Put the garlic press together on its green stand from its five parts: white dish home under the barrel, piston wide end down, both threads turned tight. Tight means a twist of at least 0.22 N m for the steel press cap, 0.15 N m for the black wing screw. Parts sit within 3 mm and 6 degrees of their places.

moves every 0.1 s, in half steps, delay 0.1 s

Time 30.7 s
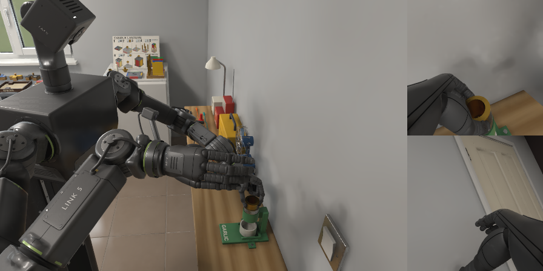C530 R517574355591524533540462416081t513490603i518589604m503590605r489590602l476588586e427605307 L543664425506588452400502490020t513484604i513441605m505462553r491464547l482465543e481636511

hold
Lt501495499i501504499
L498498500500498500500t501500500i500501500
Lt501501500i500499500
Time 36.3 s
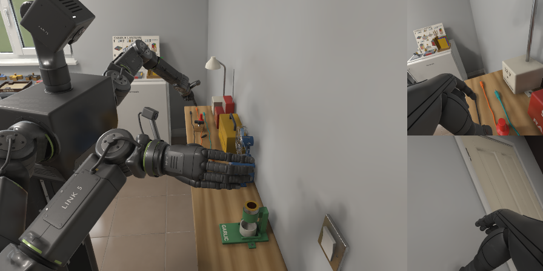C530 R517574356591524533540462416081t513490603i518589604m503590605r489590602l476588586e427605307 L491666626542590511526500403032t513491605i512430605m505464562r491466556l482467550e434582556

L508518500t500495500i500505500
L515536500
L523554502i500505500
L528560503t500496500i500505500
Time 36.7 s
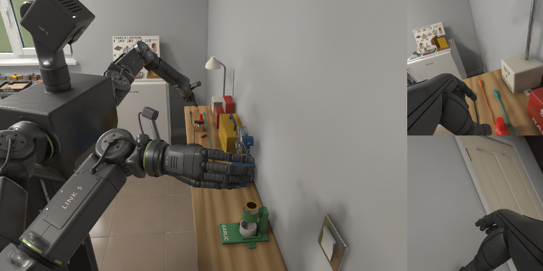C530 R517574356591524533540462416081t513490603i518589604m503590605r489590602l476588586e427605307 L492668626542590511526500403027t513488605i512433605m505464562r491466556l482467550e436585556

L528558503t500499500i500501500
L523550502t500495499i500506499m500500499r500500499l500500499
L517540504t500499500i500502500m499500500r500501500l501500500
L513534503t500498500i500503500m499500500
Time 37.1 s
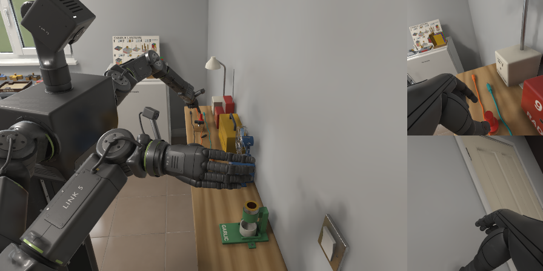C530 R517574356591525533540462416081t513490603i518589604m503590605r489590602l476588586e427605307 L497678627542590511526500403022t513485605i512437605m505464562r491466556l482467550e445593555

L511528503t500494499i501506499m500500498r500500498l500500499
L509522502t500499500i500499500m501500500r500499500l500500501
L506514500t500501500l500500501
Lr500500501l500500501
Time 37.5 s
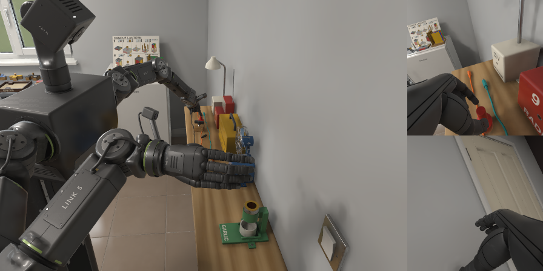C530 R517574356591525533540462416081t513490603i518589604m503590605r489590602l476588586e427605307 L499684628542590511526500403015t513480604i513442605m505464561r492466554l482467549e451599553

Lm500500501
hold
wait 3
L497496497
hold
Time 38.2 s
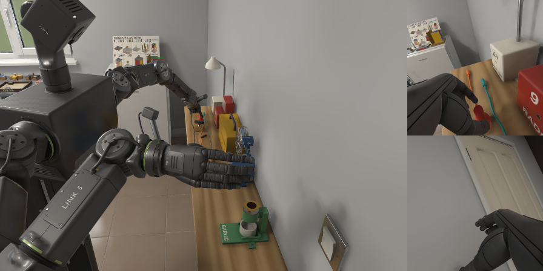C530 R517574356591525533540462416081t513490603i518589604m503590605r489590602l476588586e427605307 L500685628542590511526500403019t513483604i513438605m506464562r492466556l482467550e452600552

hold
hold
Lt500497500i500502500
Lt500495500i500504500
Li500504500
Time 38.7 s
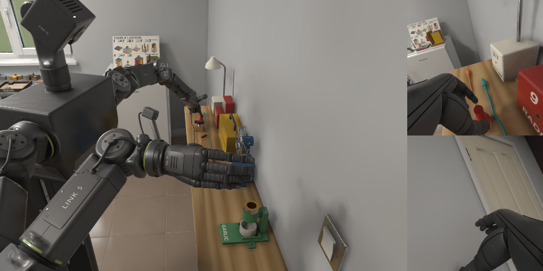C530 R517574356591525533540462416081t513490603i518589604m503590605r489590602l476588586e427605307 L500685627542590511526500403019t513483604i513438605m506464562r492466556l482467550e452600552

Lt500496500i500504500
Lt500497500i500504500
Lt500497500i500504500
Lt500497500i500504500
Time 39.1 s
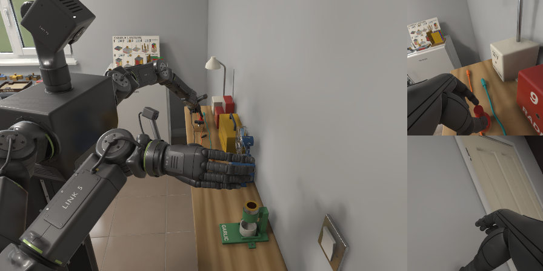C530 R517574356591525533540462416081t513490603i518589604m503590605r489590602l476588586e427605307 L500685628542590511526500403011t513477604i513443605m506464562r492466556l482467550e452600552

Lt500497500i500504500
Lt500497500i500504500
Lt500496500i501505500
Lt499500500i500502500
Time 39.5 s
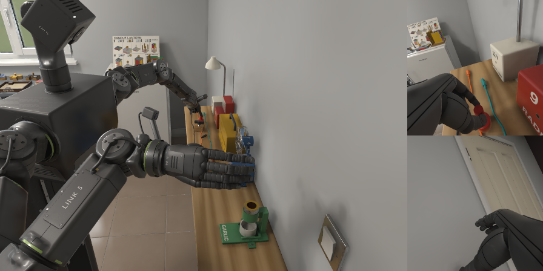C530 R517574356591525533540462416081t513490603i518589604m503590605r489590602l476588586e427605307 L500685628542590511526500403006t513474604i513447605m506464562r492466556l482467550e452600552

Lt501490497i502510496m500500499r500500499l501500499
Lt502480492i503520491m500500497r500500497l501500498
Lt503472487i505526487
L498494499m500500497l501500498
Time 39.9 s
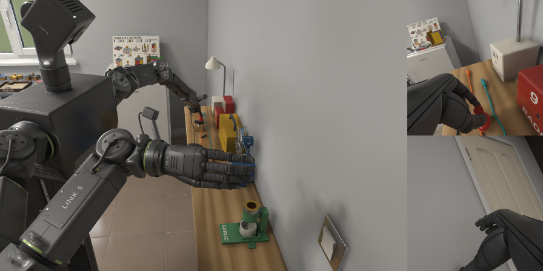C530 R517574356591525533540462416081t513490603i518589604m503590605r489590602l476588586e427605307 L500685627542590511526500403003t513473604i513450605m506464561r492466554l482467550e452600552

L497480497500504500500t503472487i505526486m500500497r500500498l501500498
L497464497500508500500t504473487i505527486r500500498
L498442490500522498500t504472487i505528485m500500497r500500498l500500498
L497426482500534498500t505472486r500500498l500500498
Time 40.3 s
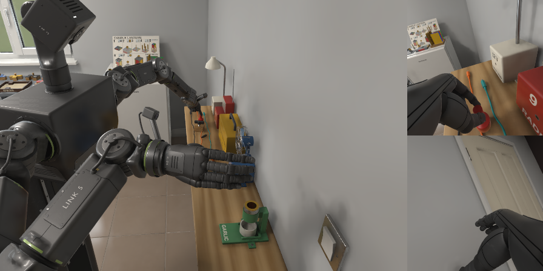C530 R517574356591525533540462416081t513490603i518589604m503590605r489590602l476588586e427605307 L500683627542590511524500403002t512472604i514450605m506464558r492466552l483467547e450598553

L498416469500544498500i505528484m500500497r500500498
L501416456500548500500r500500498l500500498
L502420442500550500500m500500498r500499498
L505424431500552498500e438432499
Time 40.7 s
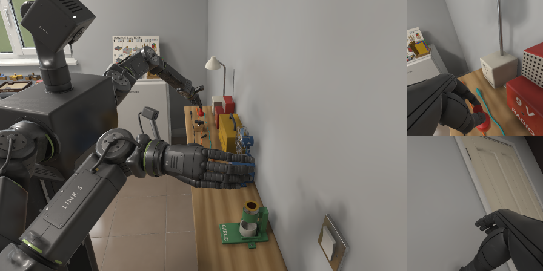C530 R517574356591524533540462416081t513490603i518589604m503590605r489590602l476588586e427605307 L500670623544590501503500400002t513471604i514450605m506463555r492466550l482467545e439587556

L506430418500552498500
L508434409500552498500m500499499r500499499l500499499
L507440399500552498500
L510446392500550500500
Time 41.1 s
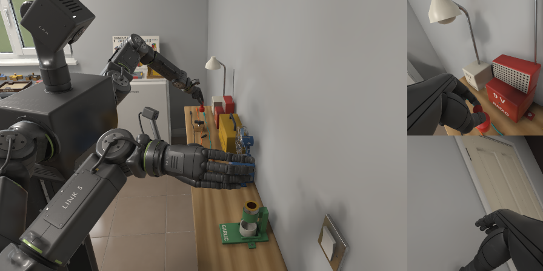C530 R517574356591524533540462416081t513490603i518589604m503590605r489590602l476588586e427605307 L501658611542590489474500404002t513471604i514450605m506463553r492465548l482467544e430575555

L512450384498550500500
L513456375498550500500r499499499l500499500
L516460368498552499500
L516462362498552499500
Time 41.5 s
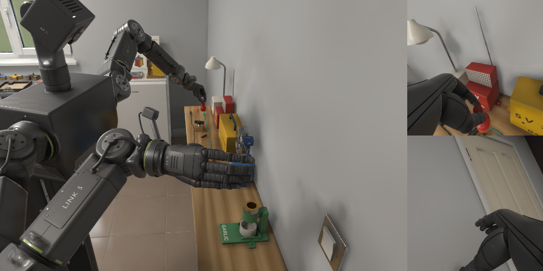C530 R517574356591525532540462416081t513490603i518589604m503590605r489590602l476588586e427605307 L504649592537590477447500415002t513471604i514450605m506463553r492465547l482466543e430561551

L516464360498550499500
L517468357498546500500
L519472357498544500500
L521476356498542500500
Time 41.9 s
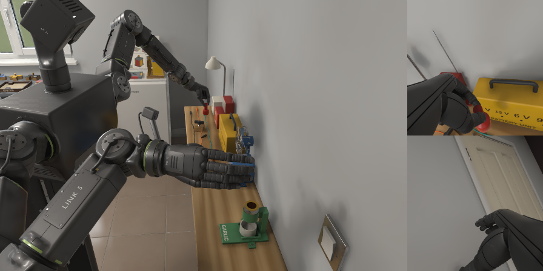C530 R517574356591524532540462416081t513490603i518589604m503590605r489590602l476588586e427605307 L507643569529590468425500433002t513471604i514450605m506463553r491464547l482465543e428552546

L521480356498538500500
L523482356498536500500
L523484356498534499500t506472486
L525486355498532499500
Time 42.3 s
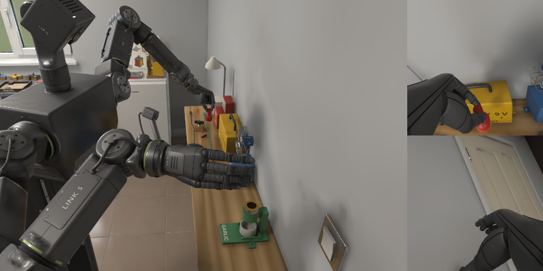C530 R517574356591525533540462416081t513490603i518589604m503590605r489590602l476588586e427605307 L511640545521590462412500452002t513471604i514450605m506463553r491464547l482465543e427550545

L527490357498528499500
L529492356498526500500
L530494358498524500500
L532496358500522500500
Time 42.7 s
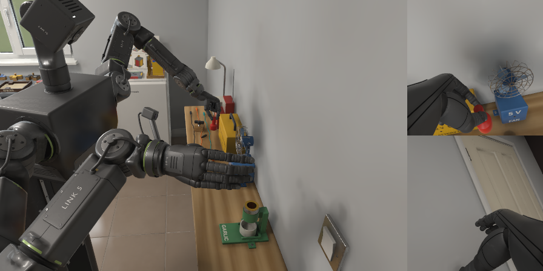C530 R517574356591524533540462416081t513490603i518589604m503590605r489590602l476588586e427605307 L515638524515590459406500466002t515472604i514450605m506463553r491464547l482465543e428557549

L532498360500520498500
L534498359500516498500
L535500361500514498500t501472486i506528485
L537502361498512499500
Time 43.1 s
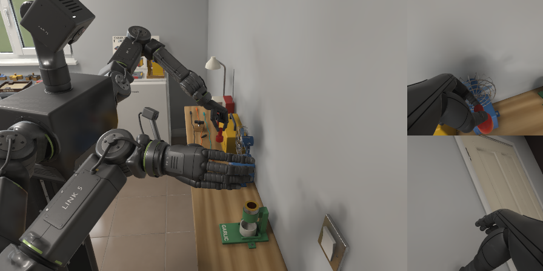C530 R517574356591525533540462416081t513490603i518589604m503590605r489590602l476588586e427605307 L521638497509590457402500479002t516472604i514450605m506463553r491464547l482465543e438571553

L537506361498512499500
L539508362498510499500
L539510362500508500500
L539512360500506500500
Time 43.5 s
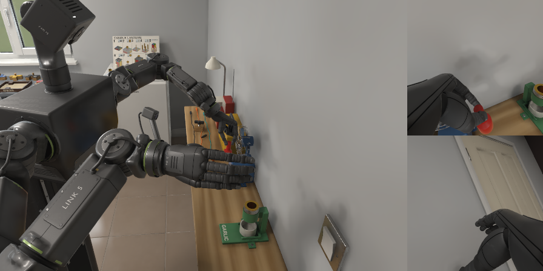C530 R517574356591525533540462416081t513490603i518589604m503590605r489590602l476588586e427605307 L528639473506590456401500486002t516472604i513450605m506463553r491464547l482465543e457597551

L539514360500506500500
L539518360e600582384
L539522362e593548386
L540526366500502498500t500472486i506528484e585520389
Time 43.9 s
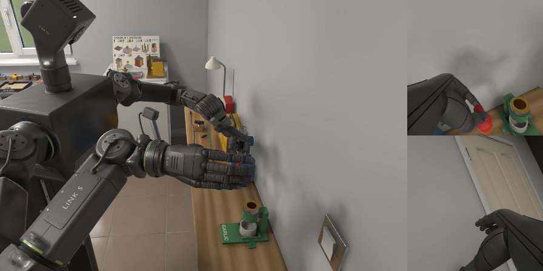C530 R517574356591525532540462416081t513490603i518589604m503590605r489590602l476588586e427605307 L535642450504590456401499490002t516472604i513450605m506463553r491464547l482465543e476619533

L536532383e566514403
L528534408
L517526444
hold
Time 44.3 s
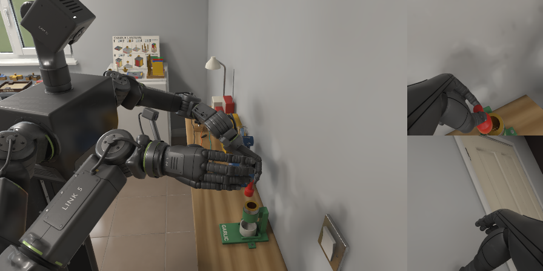C530 R517574355591525532540462416081t513490603i518589604m503590605r489590602l476588586e427605307 L542647429503590456400499491002t514471604i513450605m506463553r491464547l482465543e488622516

hold
hold
hold
hold
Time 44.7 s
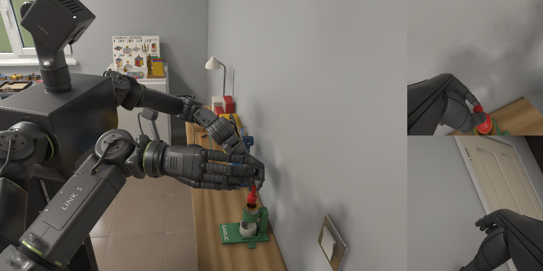C530 R517574355591524533540462416081t513490603i518589604m503590605r489590602l476588586e427605307 L543648426504590456400500491002t514471604i513450605m506463553r491464547l482465543e489623513

L498500500
L498500500
L499502502
hold
hold
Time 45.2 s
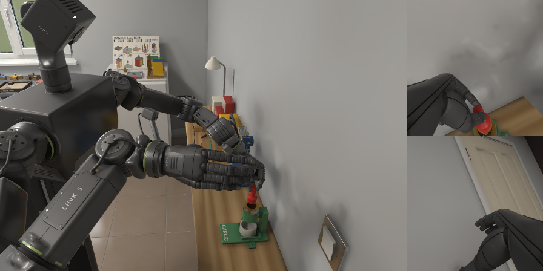C530 R517574355591524533540462416081t513490603i518589604m503590605r489590602l476588586e427605307 L543649426504590456400500491002t514471604i513450605m506463553r491464547l482465543e489624513

hold
hold
L496502501503500495500
L494508501506500490500
L494514501504500491500
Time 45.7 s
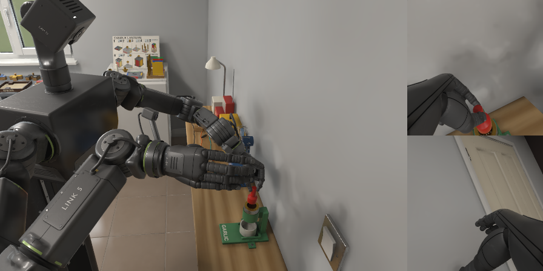C530 R517574355591524533540462416081t513490603i518589604m503590605r489590602l476588586e427605307 L543649426505590457400501491002t514471604i513450605m506463553r491464547l482465543e489624513

L494518501
L496522501
L498524500
L498526500
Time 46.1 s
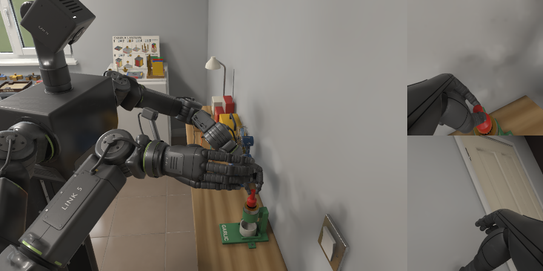C530 R517574355591524533540462416081t513490603i518589604m503590605r489590602l476588586e427605307 L543652426508590458401504491002t514471604i513450605m506463553r491464547l482465543e488625513

L499528502
L499530502
L497536503
L498538500
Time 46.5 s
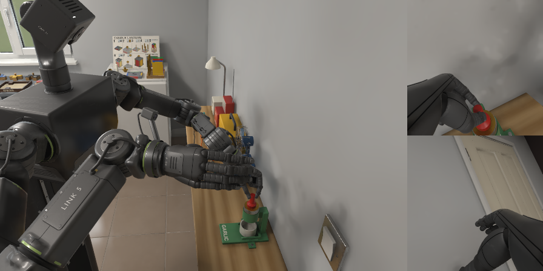C530 R517574355591524533540462416081t513490603i518589604m503590605r489590602l476588586e427605307 L543657426508590458401505491002t514471604i513450605m506463553r491464547l482465543e487627513

L498538500
L498532500
L498522500
hold
